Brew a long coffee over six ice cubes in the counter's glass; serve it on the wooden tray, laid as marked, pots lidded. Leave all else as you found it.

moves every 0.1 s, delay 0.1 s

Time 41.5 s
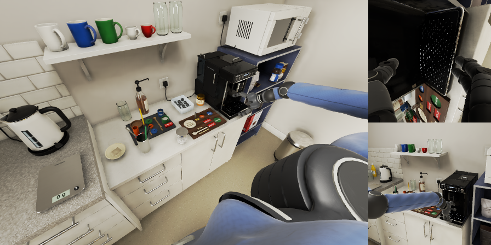C544 R600669466461571559539571441127t500419677i515569680m485568680e670570318 E466544

Rt500501500i500508498m500509498
Ri500505499
Ri500503499m500503499
R501497497t500509500i500497500m500497500
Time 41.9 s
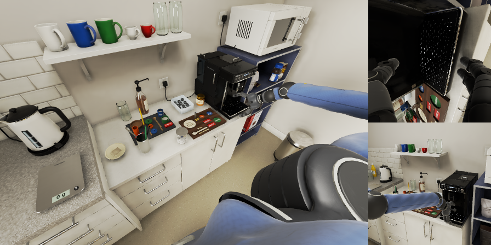C544 R600669466461571559539571441134t500420677i515577678m485577678e670571318 E466544

R504491491t500514500i500489500m500489500
R507484484i500489500m500489500
R500483479499500499500t500507500i500489500m500489500e506505484
R489485476498500498500t500503500i500489500m500489500e504503489
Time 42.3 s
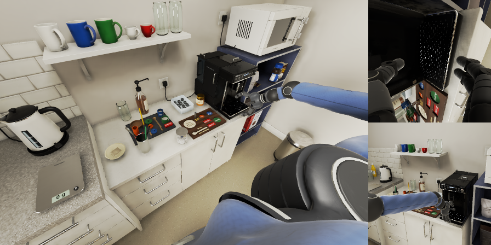C544 R602664460461571559539570440110t500434677i515566678m485566678e673572311 E466544

R470489476498500497500t500503500i500489500m500489500e501501497
R455494475497500496500t500505500i500489500m500489500e497496509
R444497478495500495500t500508500i500489500m500488500e492493523
R439499483494501495500t500509500i500488500m500488500e486489537
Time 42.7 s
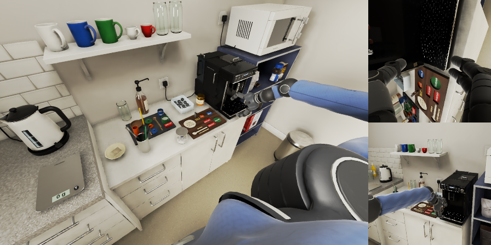C544 R585661450466576555543565437091t500439677i515553678m485552678e672571314 E466544

R436499491494501494500t500509500i500488500m500488500e479486550
R436500498493500494500t500508500i500488500m500488500e471485560
R440497506493500494500t500509500i500488500m500488500
R443496511493500494500t500511500i500488500m500488500
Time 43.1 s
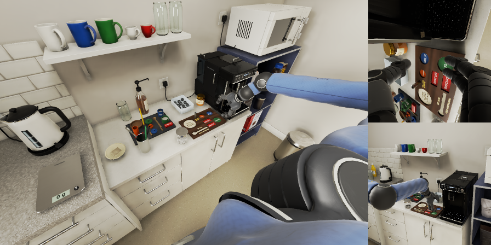C544 R558662449473583548547555431066t500450677i515538678m485538678e661564337 E466544

R447496515493500494500t500512500i500487500m500487500
R451495518493500495500t500512500i500488500m500489500
R452495519492500495500t500512500i500494500m500494500
R454496520492500494500t500513500i500496500m500496500
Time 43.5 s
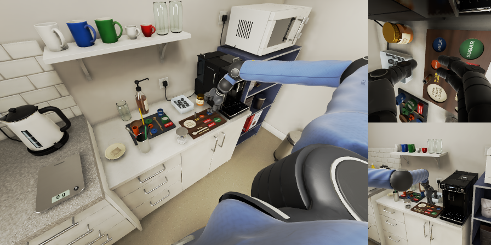C544 R537661456480590539551543426038t500465677i515525678m485525678e640555363 E466544

R453496522492500494500t500502499i500497499m500498499e438481551
R453497522492500495500t500506498i500493498m500493498e435482547
R452496523492500495500t500505500i500499500m500499500e432486543
R452498522492500495500t500509498i500496499m500496499e430494539
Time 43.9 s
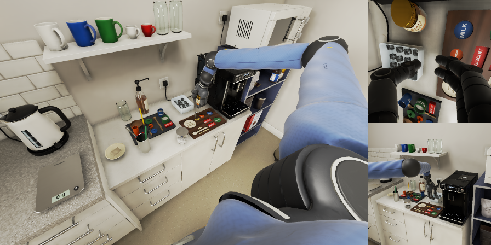C544 R517661466487595527554530421025t500473676i515520677m485520677e613548383 E466544

R451500522492501495500t500514496i500491497m500491497
R453502521492500495500t500499500i500502500m500501500
R455505520492500495500t500496502m500505501
R459509518493500496500i500507502m500507502
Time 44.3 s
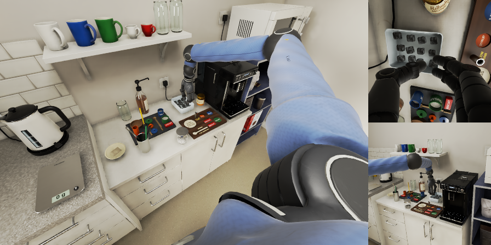C544 R496663475494599514555515418019t500478675i515519677m485519677e581546396 E466544

R472513512495500497500
R487515505497500498500
R496510501
hold
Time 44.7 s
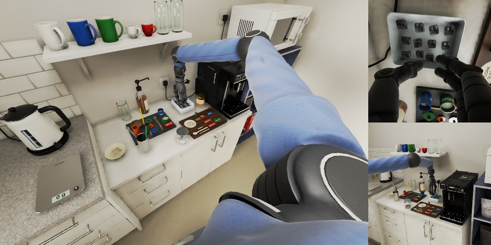C544 R489669479497600508556508417024t500476676i515522678m485522678e566550399 E466544

hold
hold
hold
hold
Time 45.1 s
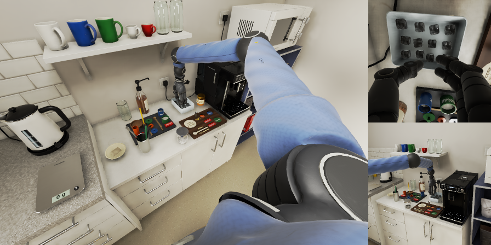C544 R489669479497600508556508417024t500476676i515522678m485522678e565550399 E466544

R509499504498500499500
R517501509495500498500
R518507510495501498500
R515513509496501499500
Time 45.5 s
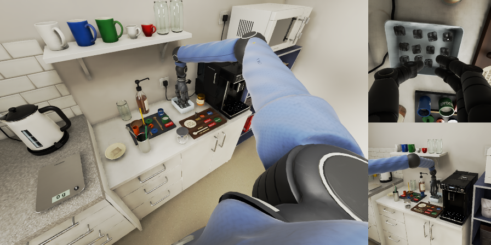C544 R494671482499600503555503417024t500476676i515522678m485523678e562551400 E466544

R510518505497500499500
R504518501
R500513498
R501508498
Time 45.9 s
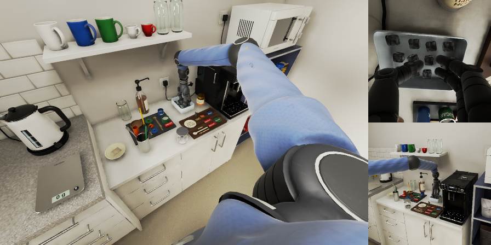C544 R497679484500600500556500417024t500476676i515522678m485523678e558556400 E466544

R500505498e492505502
R500504499
R500505499
R499505499
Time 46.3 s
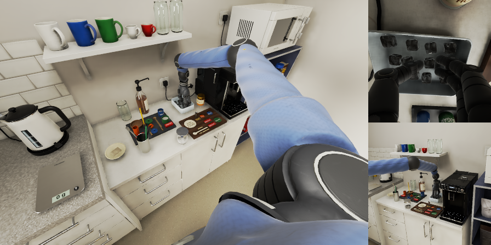C544 R497682484500600500555500417024t500476676i515522678m485522678e557557401 E466544

R499502498
hold
Ri500501501
Rm500501501
Rt500502500i500498500m500498500
Rt500504500i500495500m500496500
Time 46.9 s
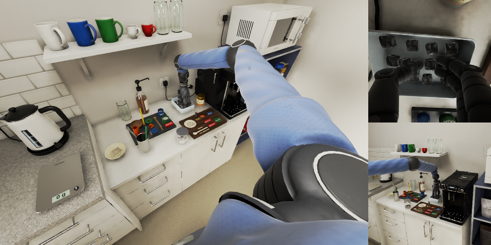C544 R497683484500600500555500417024t500476676i515522678m485522678e557557401 E466544

Ri500495500m500495500
Rt500504500
Rt500502499i500499499m500500499
Rt500505498i500497498m500498498
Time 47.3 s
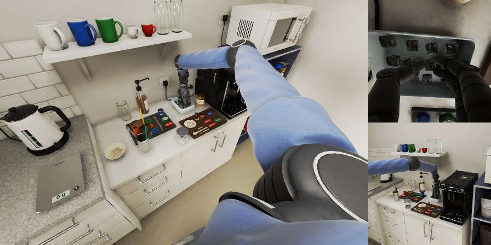C544 R497683484500600500555500417018t500478677i515519678m485519678e557557401 E466544

Rt500507497i500495498m500496498
hold
Rm500495499
hold
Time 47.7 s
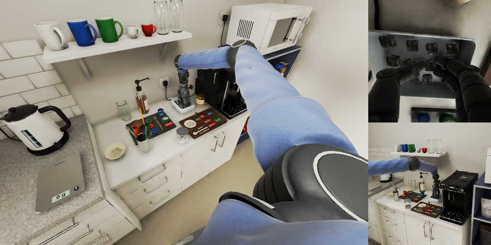C544 R497683484500600500555500417016t500479676i515518677m485519677e557557401 E466544

hold
hold
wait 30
R500487499
R499475498
